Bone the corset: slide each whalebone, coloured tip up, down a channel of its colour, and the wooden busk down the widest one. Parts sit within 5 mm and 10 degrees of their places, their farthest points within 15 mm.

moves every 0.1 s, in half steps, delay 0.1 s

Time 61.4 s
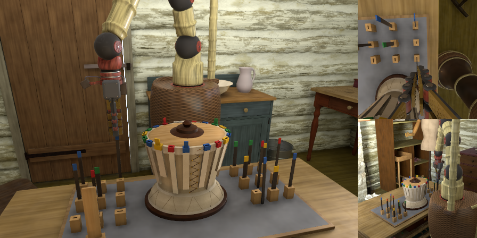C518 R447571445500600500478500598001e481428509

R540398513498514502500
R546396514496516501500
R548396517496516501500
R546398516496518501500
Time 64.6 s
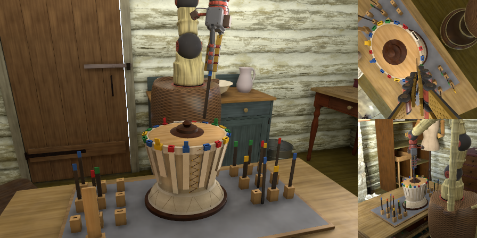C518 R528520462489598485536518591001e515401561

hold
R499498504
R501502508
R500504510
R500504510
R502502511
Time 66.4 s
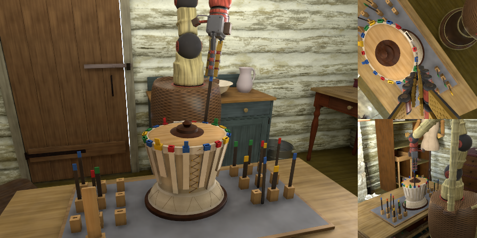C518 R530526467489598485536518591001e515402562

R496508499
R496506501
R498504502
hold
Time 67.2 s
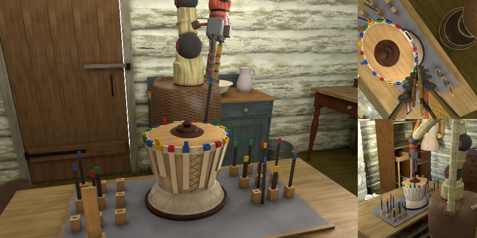C518 R530528466489598485536518591001e515402561

R491554492
R490572490
R488582490
R488584490
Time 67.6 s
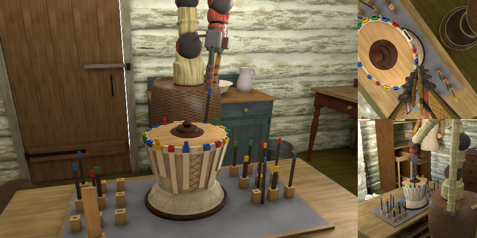C518 R528540464489598485536518592001e517404553

R488582490
R489580492
R491570494
R491556494
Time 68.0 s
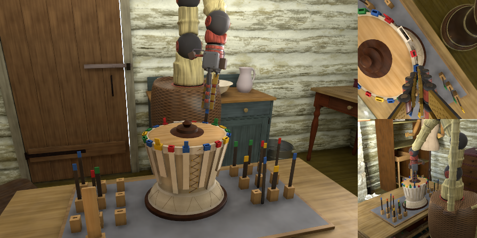C518 R527556462489598485536518591001e519409541

R494536497
R496520499
R498508502
R497506504
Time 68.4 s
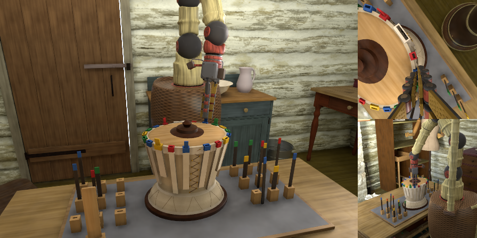C518 R526562461489598485536518591001e520412534

R498508502
R498510502
hold
hold
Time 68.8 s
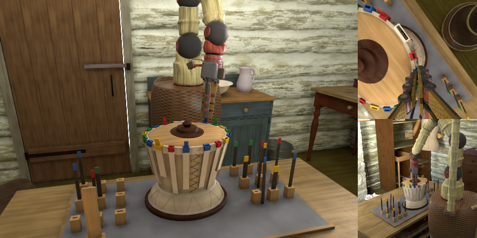C518 R526562461489598484536518591001e520412534

R498506502500500500511
R498502502
hold
hold
R497500504
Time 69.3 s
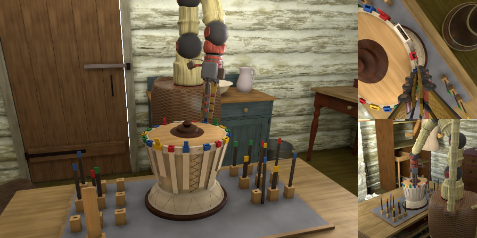C518 R526563461489598485536518591007e520413534

R499492504500500500512
R501480506
R503468507
R503458507
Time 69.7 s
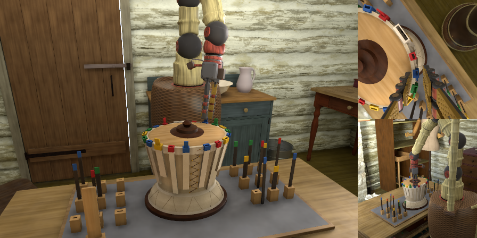C518 R526562461489598485536518591022e520412535

R499456506
R485466493502498498500
R467476478502494498500
R443478457504488499500
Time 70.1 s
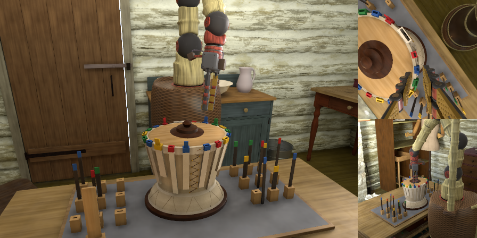C518 R525554461490598485535518592022e518409540

R425474444506484501500
R412476436506484499500
R408482435506484499500
R408490435504482501500
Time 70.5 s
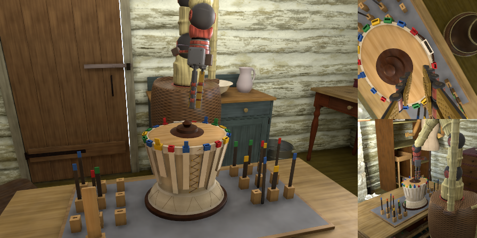C518 R512550450492599488526514595022e514409534

R410496433504482501500
R412504436504482501500
R410508433504482501500
R410512435504482501500
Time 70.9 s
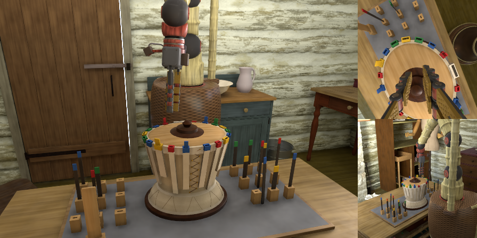C518 R493549436495599491514509599022e507413522

R412514436504482501500
R414514436504482501500
R414518436504482501500
R416524436502482498500
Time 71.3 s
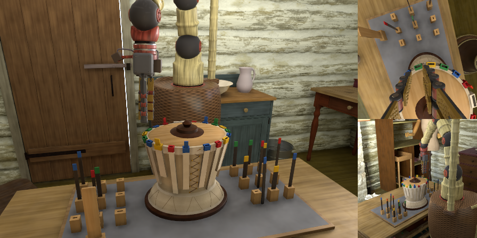C518 R474553422496600495501505600022e497422508

R417532441502482498500
R419540441502482498500
R421546443502482500500
R428548447502484500500
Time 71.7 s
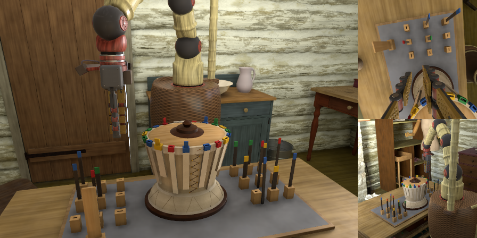C518 R456559409499600498488502599022e486435494

R439546455502486500500
R462540471500490500500
R484530489
R498514500
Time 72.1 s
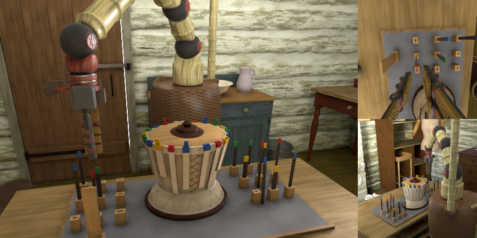C518 R442570399500600501478499598022e478450484

hold
hold
hold
hold
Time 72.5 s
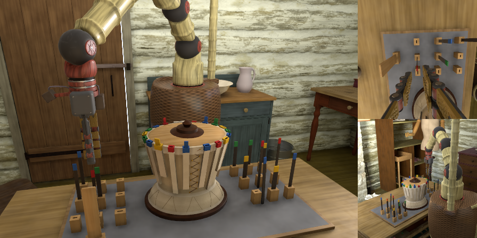C518 R442572398500600500478500597022e478451484

hold
R503496505
R503494507
hold
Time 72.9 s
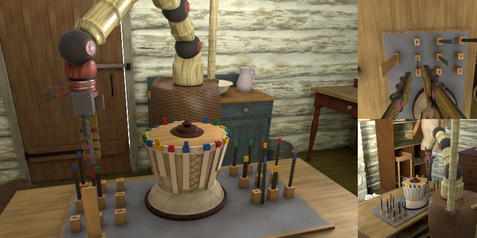C518 R442572398500600500478500597022e478451484

hold
hold
R502504502500500500491
R501512504
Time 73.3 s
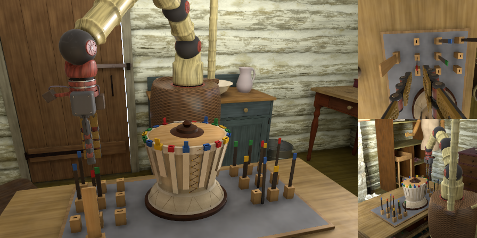C518 R442572398500600500478500597022e478451484

R503526505
R501534504
R503536505500500498500
R501526504500500500486
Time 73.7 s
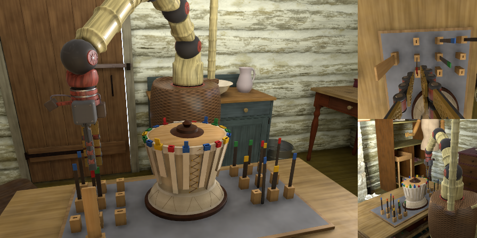C518 R442579398500600500478500597013e477454482

R501514504500500500500
R501504504
R501498504
hold
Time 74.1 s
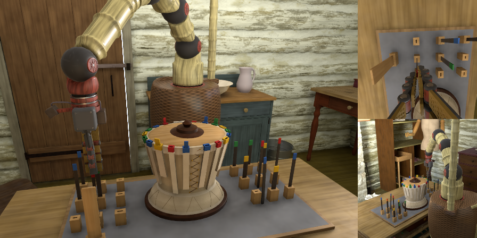C518 R442582398500600500478500597002e477457481

hold
hold
R502496502
R502492502
R501478504
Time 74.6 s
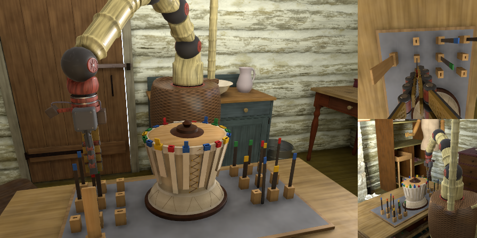C518 R442582398500600500478500597001e477457481

R501460504
R501446504
R502436502
R506422501502502500500
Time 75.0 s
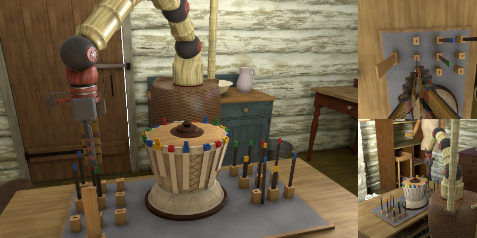C518 R443574399500600500478500597001e477453483

R514410502502504498500
R532402504504510499500
R550402505507514497500
R558402504507518497500
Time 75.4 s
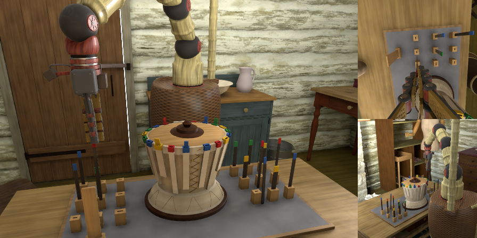C518 R447556399501600502482498598001e480445487

R560402505507518497500
R558404504509518497500
R558402504509518497500
R558404504509518497500
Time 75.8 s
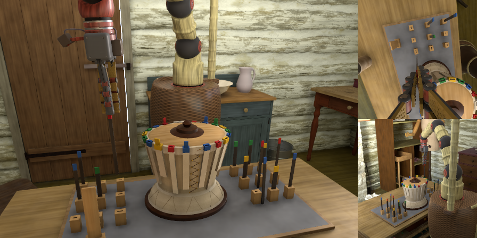C518 R459537399503600506495494600001e487437490

R558402504508516499500
R562406507508516499500
R568412508508518499500
R583432511509520497500
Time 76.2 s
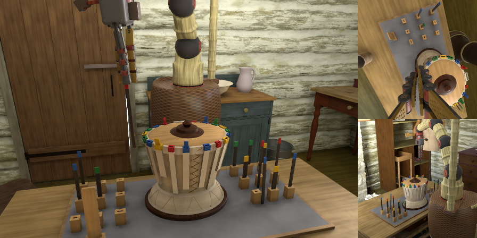C518 R471518399504599511507489599001e493431492

R596458511509520497500
R591488514506516499500
R577508514506512499500
R546522514
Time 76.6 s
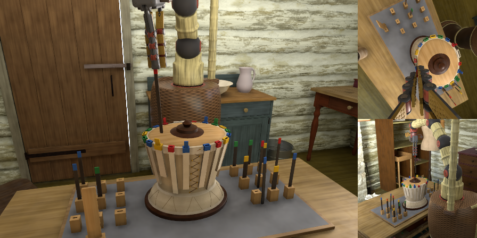C518 R490511401506599515519484597001e501428493

R520526512
hold
R501502506
hold
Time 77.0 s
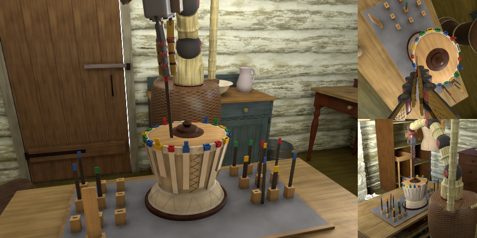C518 R494515402507598517521482596001e503428494

hold
hold
hold
R500498502500502500500
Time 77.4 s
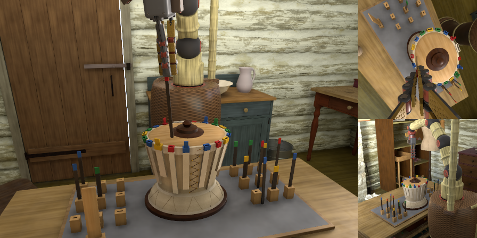C518 R494516402507598517521482596001e503428494

R498500500
R499502496
R499504494
R501504494
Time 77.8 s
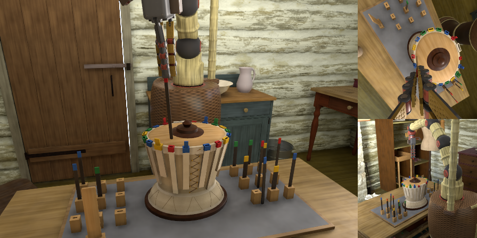C518 R494516401507598517522482596001e503429493

R501502496498500500500
R499502496
R499504496
R499504496
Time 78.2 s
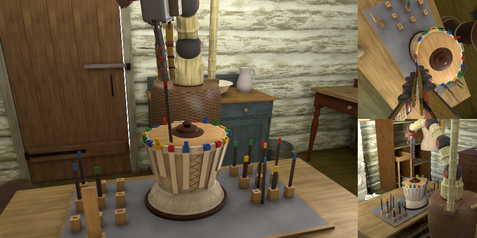C518 R493518399508598516522482596001e502431491

R501506496
R500506498
R502506500
R501506504
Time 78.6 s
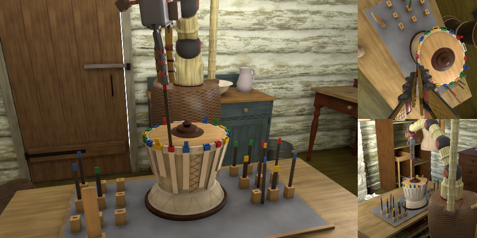C518 R493520398508598516522482596001e502432489

R503508507
R503508507
R501508506
R501506506
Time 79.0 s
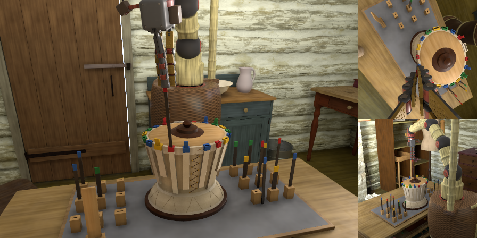C518 R493522398508598516522483596001e502433489

hold
hold
hold
R503510507
R505524509
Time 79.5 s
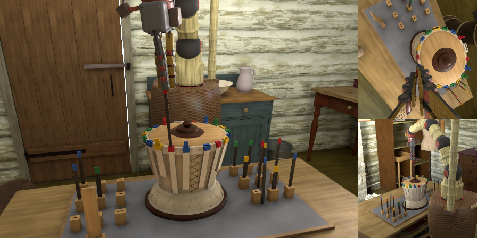C518 R493523398508598516522483596001e502433489

R504546513
R505562515
R507574517
R507578517
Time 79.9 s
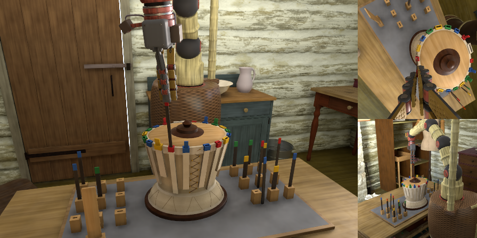C518 R494533400508598516522482596001e502434489

R507578517
R507578517
R507576517
R507576519498502500500
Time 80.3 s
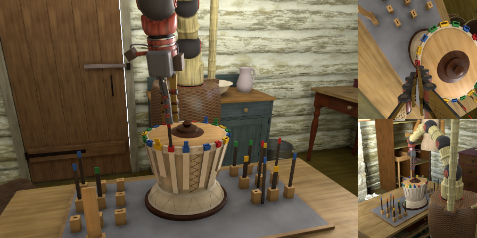C518 R495549402507598516522482596001e502437487

R505564517
R505550515
R504530511
R503516509
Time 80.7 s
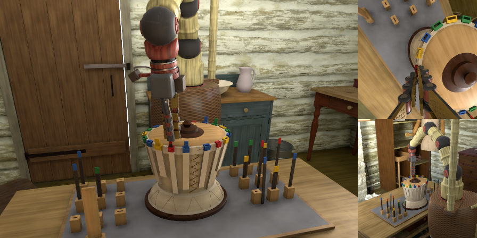C518 R496561404508599515522483596001e502440485

R503508507
R503506507
R503506507
hold
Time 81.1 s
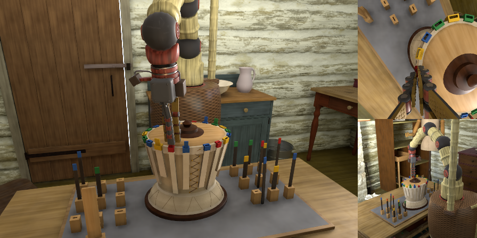C518 R496562404507599515522483596001e503441485

R501502506
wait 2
R503504507
R503508507
R503512509
R502496502500500500500
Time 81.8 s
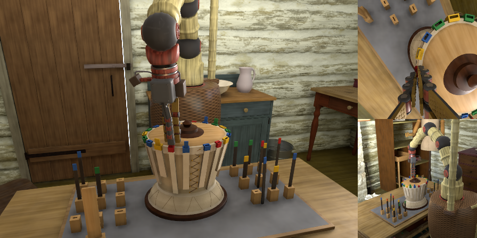C518 R496563405507599515522484596001e503441485

R501496504
hold
hold
hold
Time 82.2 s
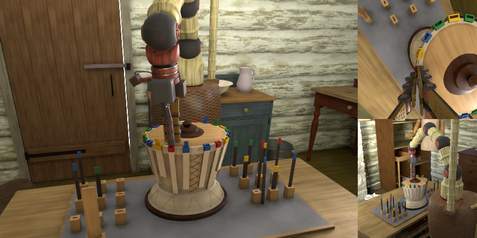C518 R496563404507599515522483596001e503441485

hold
R501496504500500498511
hold
hold
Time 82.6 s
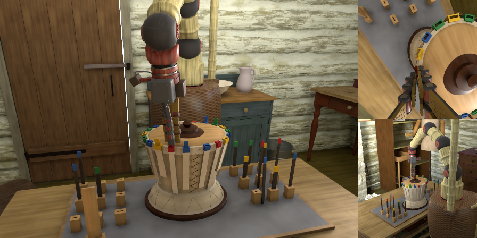C518 R496563405508598515522483596001e502441485

R501496504500500500500
hold
hold
hold
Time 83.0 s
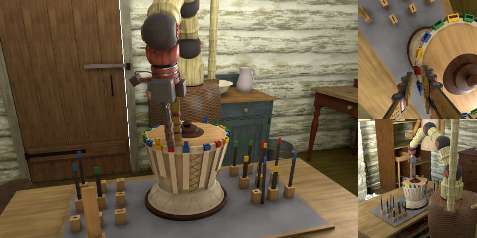C518 R496563405508598516522483596017e503441485

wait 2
R501494504
R501494504500500500505
R500486502
R498474500
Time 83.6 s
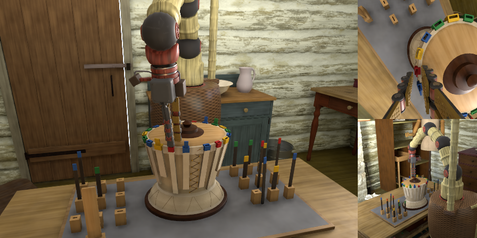C518 R496562405508598516522483596017e502441485

R498458498
R498452498
R489460492498496500500
R474478487498492500500
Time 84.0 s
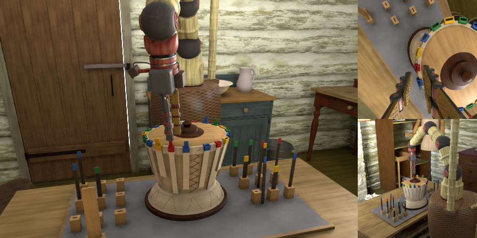C518 R496556404508598516522483596022e502439486

R452494475496488501500
R429502463492482501500
R414510456490478500500
R409516453489476502500
